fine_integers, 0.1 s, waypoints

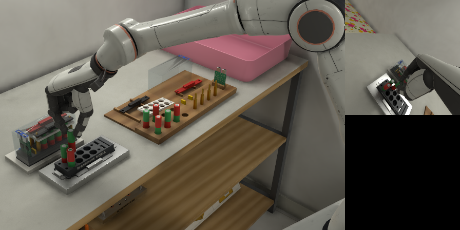R 637 428 904, 3 3 -100, 79 62 4, 4, tips 21 48 176, 23 82 178, 10 64 89, -14 61 80, -31 59 72. Camera -343 787 1604, 70 -47 -54, -54 -84 4
63747,42777,90446,13663,28111,612,356,2126,4838,17615,2289,8247,17761,960,6401,8890,-1408,6107,7954,-3124,5947,7222

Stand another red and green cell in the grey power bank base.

63721,42753,90182,13667,28118,677,0,2253,6018,17236,2384,7222,17413,955,6399,8873,-1427,6144,7930,-3071,5944,7219
